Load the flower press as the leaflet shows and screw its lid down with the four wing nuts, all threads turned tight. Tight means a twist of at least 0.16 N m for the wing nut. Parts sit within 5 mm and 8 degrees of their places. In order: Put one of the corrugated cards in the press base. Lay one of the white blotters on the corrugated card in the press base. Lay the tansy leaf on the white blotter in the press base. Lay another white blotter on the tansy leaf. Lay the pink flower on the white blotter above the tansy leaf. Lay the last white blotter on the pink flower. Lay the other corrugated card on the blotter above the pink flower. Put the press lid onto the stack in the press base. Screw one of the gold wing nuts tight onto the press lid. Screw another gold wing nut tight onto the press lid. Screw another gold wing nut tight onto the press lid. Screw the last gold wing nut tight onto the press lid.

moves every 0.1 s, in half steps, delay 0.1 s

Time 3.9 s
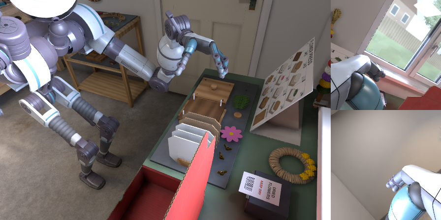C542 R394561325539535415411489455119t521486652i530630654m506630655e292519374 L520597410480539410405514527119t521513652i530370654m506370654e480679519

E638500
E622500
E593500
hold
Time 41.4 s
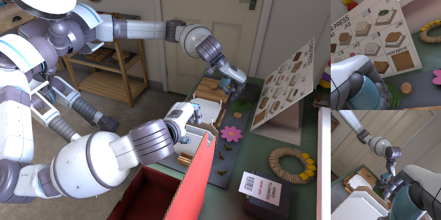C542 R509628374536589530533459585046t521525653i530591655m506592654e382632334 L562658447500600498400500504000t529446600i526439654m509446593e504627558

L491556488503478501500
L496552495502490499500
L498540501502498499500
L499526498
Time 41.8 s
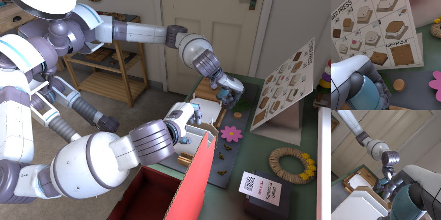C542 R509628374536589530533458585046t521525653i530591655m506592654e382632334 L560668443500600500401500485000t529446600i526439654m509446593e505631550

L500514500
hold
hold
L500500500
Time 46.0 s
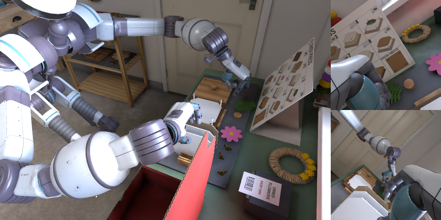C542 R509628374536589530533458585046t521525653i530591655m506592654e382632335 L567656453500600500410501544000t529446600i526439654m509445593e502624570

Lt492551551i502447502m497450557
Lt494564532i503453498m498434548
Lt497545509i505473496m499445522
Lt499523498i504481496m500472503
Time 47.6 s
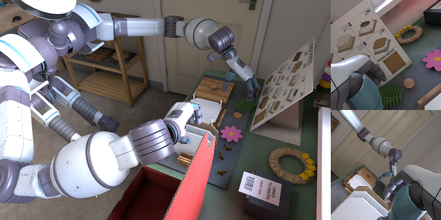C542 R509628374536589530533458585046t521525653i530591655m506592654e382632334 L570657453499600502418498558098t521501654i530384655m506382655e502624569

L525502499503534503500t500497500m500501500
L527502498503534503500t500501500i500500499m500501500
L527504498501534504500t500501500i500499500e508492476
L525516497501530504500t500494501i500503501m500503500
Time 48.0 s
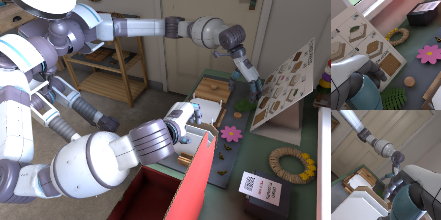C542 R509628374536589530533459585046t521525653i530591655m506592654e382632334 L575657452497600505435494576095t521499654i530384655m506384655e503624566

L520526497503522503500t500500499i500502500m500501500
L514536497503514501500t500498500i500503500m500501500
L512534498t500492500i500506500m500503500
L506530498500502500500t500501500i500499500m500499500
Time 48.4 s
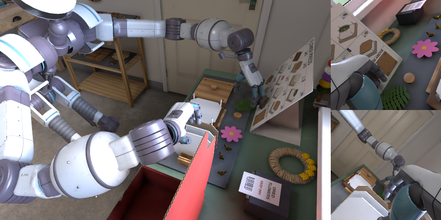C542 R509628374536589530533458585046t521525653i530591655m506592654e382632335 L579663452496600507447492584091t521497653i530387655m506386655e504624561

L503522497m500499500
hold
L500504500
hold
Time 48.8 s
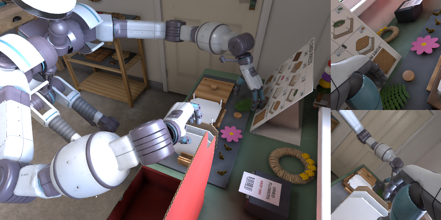C542 R509628374536589530533458585046t521525653i530591655m506592654e382632335 L580666451496600507447492584092t521498653i530386655m506385655e504626560

hold
L502504499
L504508499
L506510500
L508508499
L510506498500498500500
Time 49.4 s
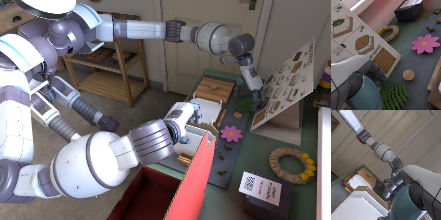C542 R509628374536589530533458585046t521525653i530591655m506592654e382632335 L580667451496600507447492584092t521498653i530386655m506386655e504627560

L511506496
L513504495
L512502493501500502500
L512500493
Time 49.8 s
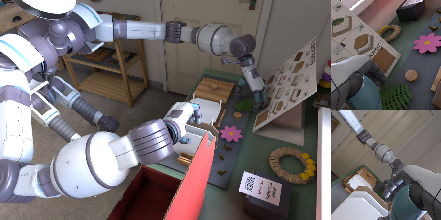C542 R509628374536589530533458585046t521525653i530591655m506592654e382632335 L582668451496600507446492584092t521498653i530386655m506386655e504627558

hold
L504502499
hold
Lm500499500
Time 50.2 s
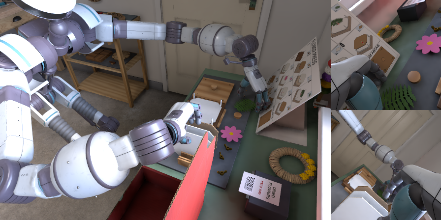C542 R509628374536589530533458585046t521525653i530591655m506592654e382632335 L584668450495600507447492584092t521498653i530386655m506386655e505627556

hold
L498500501
L487502505
L481508507502500499500
L486514508
L494520502e498504507
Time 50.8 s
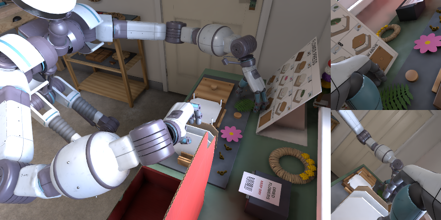C542 R509628374536589530533458585046t521525653i530591655m506592654e382632335 L582669451495600507446491584092t521498653i530386655m506385655e504628558

L500522500e498504505
L500520500e499504503
hold
L500504500
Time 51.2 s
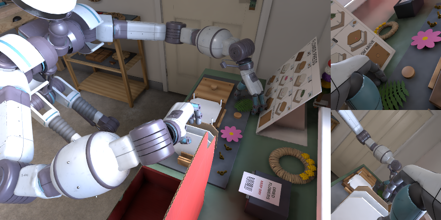C542 R509628374536589530533458585046t521525653i530591655m506592654e382632334 L581673451496600508446491584092t521498653i530386655m506385655e504629559

Lt500501500
Lm500501500
Li500499500
L500502500t500496500i500503500m500504500
L501500502t500492500i500506500m500505500
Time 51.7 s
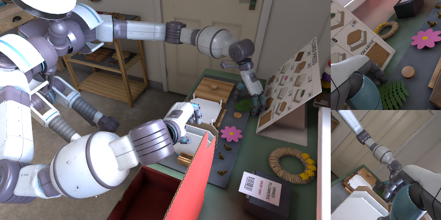C542 R509628374536589530533458585046t521525653i530591655m506592654e382632334 L581673451496600507446491584093t521499653i530385655m506386654e504629559

Lt500490500i500510500m500505500
L500498500t500495500i500504500m500505500
Lt500501500i500498500m500505500
Lt500499500i500501500m500501500
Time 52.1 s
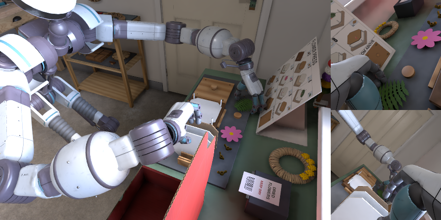C542 R509628374536589530533458585046t521525653i530591655m506592654e382632335 L581673451495600508446491584083t521494653i530391655m506391654e504628559

L500500500t500497500m500499500
Lt500495500
Lm500501500
Li500502500
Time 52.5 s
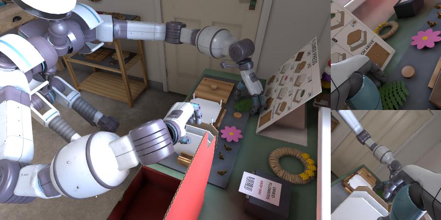C542 R509628374536589530533458585046t521525653i530591655m506592654e382632334 L581673451495600508446491584083t521494653i530391655m506390654e504629559

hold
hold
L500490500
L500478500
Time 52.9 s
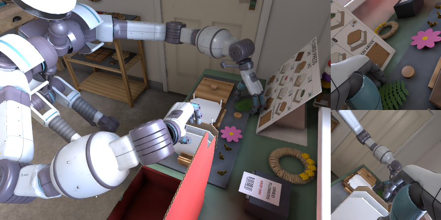C542 R509628374536589530533458585046t521525653i530591655m506592654e382632334 L581673451495600508446491584083t521494653i530391655m506391655e504629559

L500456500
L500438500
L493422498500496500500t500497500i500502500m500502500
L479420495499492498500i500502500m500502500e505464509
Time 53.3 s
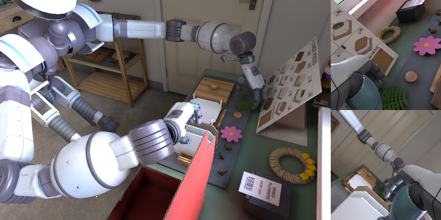C542 R509628374536589530533458585046t521525653i530591655m506592654e382632334 L581663451496600508446491584079t521491653i530393655m506392655e504626559

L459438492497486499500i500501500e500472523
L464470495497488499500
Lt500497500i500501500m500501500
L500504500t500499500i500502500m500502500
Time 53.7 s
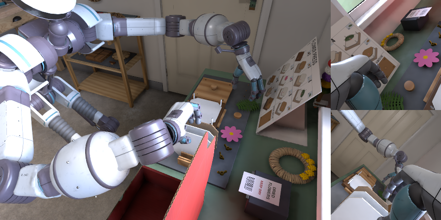C542 R509628374536589530533458585046t521525653i530591655m506592654e382632334 L575653450497600506440493580076t521490653i530394655m506393655e505621562

Lt500497500m500501500
Lt500500501m500502500
Lt500501500
L500500500500502500500t500505500i500497500m500497500
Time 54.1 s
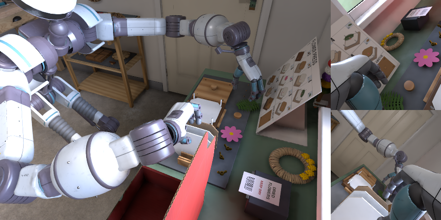C542 R509628374536589530533458585046t521525653i530591655m506592654e382632334 L575653450496600506440493580072t521488654i530396655m506395655e505621562

L504506500500504500500t500507500i500493500m500493500
L509512501500508500500t500510500i500490500m500490500
L513518499500514500500t500510500i500490500m500490500
L515522501500518500500m500494500
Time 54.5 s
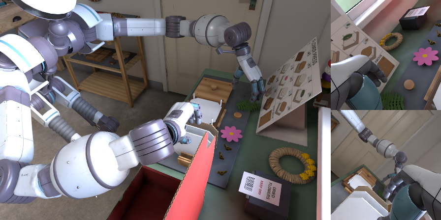C542 R509628374536589530533458585046t521525653i530591655m506592654e382632334 L576655450496600506443493582088t521496654i530388655m506387655e505621562

L520528501500524500500
L520532501498524501500
L517536500498520501500
L511536502500512500500
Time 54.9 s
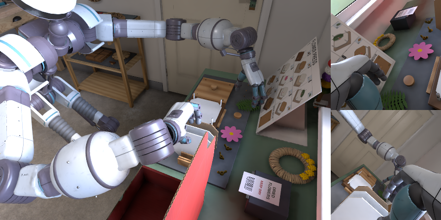C542 R509628374536589530533458585046t521525653i530591655m506592654e382632334 L580660450497600506457493590098t521502653i530383655m506383655e505624559

L504532500
L502526499
L499524498500500500500
L500522500
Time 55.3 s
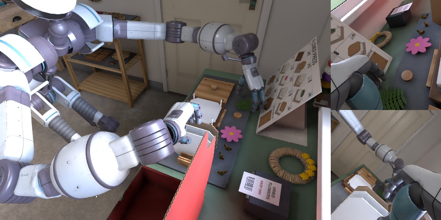C542 R509628374536589530533458585046t521525653i530591655m506592654e382632334 L581666450497600506460493591098t521502653i530383655m506383655e504627557

L500520500
L500516500
L500514500e501498502
L500512500
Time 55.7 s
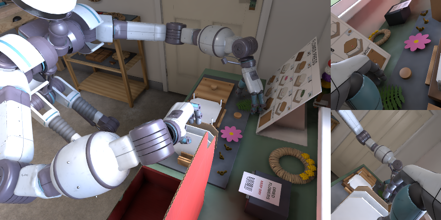C542 R509628374536589530533458585046t521525653i530591655m506592654e382632334 L581670450497600506460493591098t521502653i530383655m506383655e504629557

L500510500
L500510500
L500506500
hold
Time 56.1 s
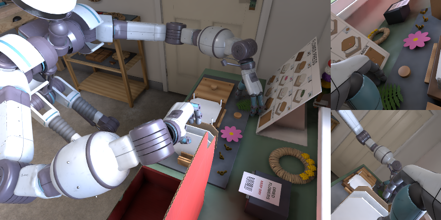C542 R509628374536589530533458585046t521525653i530591655m506592654e382632334 L581673450497600506460493591098t521502653i530383655m506383655e504629558

hold
L501500502501496502500t500498500i500502500m500501500
L501500502503492501500t500497500i500501500
L500500504503488501500t500499500i500500499
L500500504502488499500t500499500i500501500
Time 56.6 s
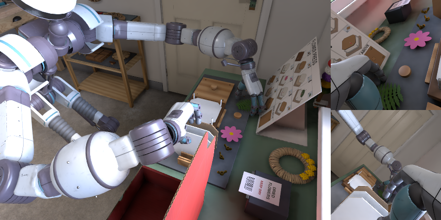C542 R509628374536589530533458585046t521525653i530591655m506592654e382632334 L581673450496600507458492590096t521500653i530384655m506384655e504629557

L500500506502488499500t500498500m500501500
L500500506500490500500t500499500
L501500508500488500500t500501500
L501500508500488500500t500501500
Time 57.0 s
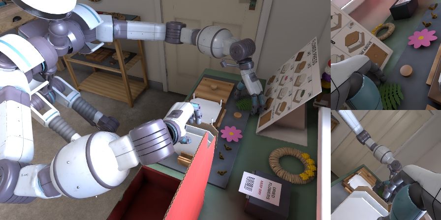C542 R509628374536589530533458585046t521525653i530591655m506592654e382632334 L581673451496600508451491587093t521498653i530385655m506384655e504629559

L501500508500488500500
L501500508500488500500
L501500508500488500500
L499500509500490500500
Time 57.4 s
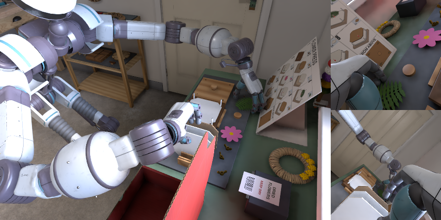C542 R509628374536589530533458585046t521525653i530591655m506592654e382632334 L581673453495600507443491582094t521499653i530385655m506385655e503629561

L500500511500490500500
L502500510500488500500
L502500510500488500500
L502502510502488499500
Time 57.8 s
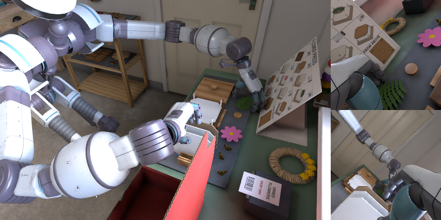C542 R509628374536589530533458585046t521525653i530591655m506592654e382632334 L581672455494600507437491577094t521499653i530385655m506385655e503629563

L502502510502488499500
L504500509500488500500
L504500511500490500500
L502500512500490500500
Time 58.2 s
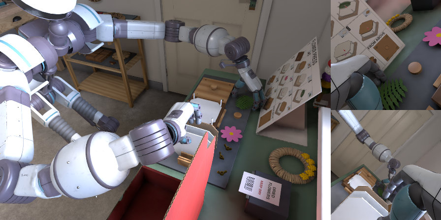C542 R509628374536589530533458585046t521525653i530591655m506592654e382632334 L582673457494600507431491571094t521499653i530385655m506385655e503629565

L502500512500490500500
L504500509500490500500
L507500506501492502500
L507500502e501494497
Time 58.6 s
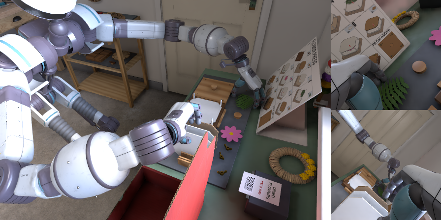C542 R509628374536589530533458585046t521525653i530591655m506592654e382632334 L582673459494600506426491566094t521499653i530385655m506385655e502629567

L506500500500498500500e503492497
hold
hold
hold
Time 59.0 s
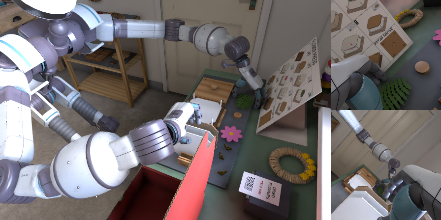C542 R509628374536589530533458585046t521525653i530591655m506592654e382632334 L583673459493600506424491565094t521499653i530385655m506385655e503628566

Lt500497500i500502500m500503500
Lt500494500i500506500m500507500
Lt500491500i500509500m500510500
Lt500496500i500504500m500505500
Lt500502500i500499500m500505500
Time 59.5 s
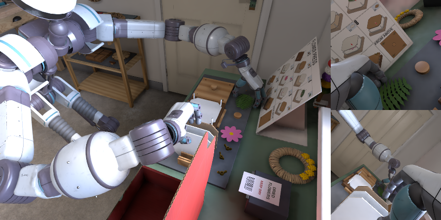C542 R509628374536589530533458585046t521525653i530591655m506592654e382632334 L583673459493600506424491565082t521494653i530390655m506393655e503628566

Lt500498500i500501500m500499500
hold
Lt500496500i500502500
Li500502500m500501500
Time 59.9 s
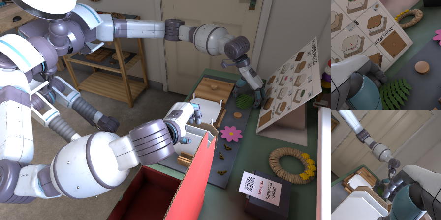C542 R509628374536589530533458585046t521525653i530591655m506592654e382632334 L583673459493600506424491565082t521494653i530390655m506393655e503628566

Li500503500
hold
Lt500497500
hold
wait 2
